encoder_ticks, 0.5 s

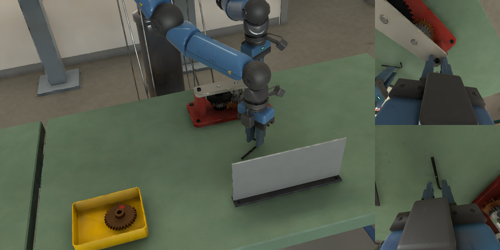R joints -19 33 48 0 -81 94, 588 -41 36, 0 0 -100, -97 -25 0, 24. L joints -20 0 110 0 -110 -146, 407 99 115, 0 0 -100, -25 97 0, 21. Torso joints 844. Base. Camera 1275 -585 807, -70 34 -63, 50 86 -10
1832,2426,2594,2049,1123,3123,24,1824,2046,3301,2048,798,386,21,844,0,0,2048

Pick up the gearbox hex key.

1830,2447,2510,2049,1186,3120,24,1823,2045,3301,2048,798,386,21,844,0,0,2048
